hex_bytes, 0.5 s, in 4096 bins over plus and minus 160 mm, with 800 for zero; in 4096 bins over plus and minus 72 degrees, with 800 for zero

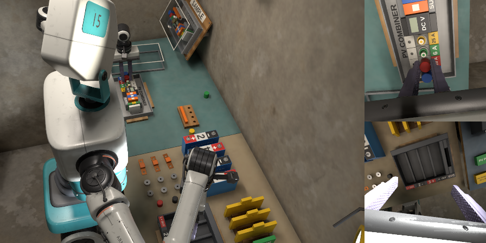R 84 920 465, 0 100 0, -13 0 -99, 128. L -209 1118 1267, 0 100 0, -95 0 -30, 24. Base. Camera 1187, 4 75 66, 100 -6 0

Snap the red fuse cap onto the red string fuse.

8008008008008008000007FE8027EC8007FE7F2BC9800800800
